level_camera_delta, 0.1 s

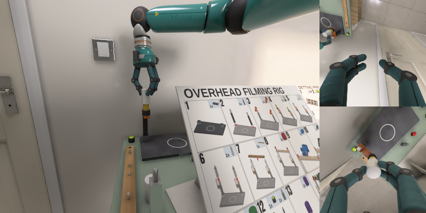R -54 24 441, 2 100 3, 85 -1 -53, 22, tips 0 -20 145, 12 18 147, -12 19 146. L -336 -265 237, -15 91 40, -93 0 -36, 28, tips 0 23 145, 12 -22 147, -12 -22 147. Base. Head -46 11. Camera 267, 0 18 98, 100 0 0

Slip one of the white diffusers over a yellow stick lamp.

R500505500500500500485t500509497i500491497m500493498 L500500500500500500499t500500500i500500500m500500500 B500500500 E501500
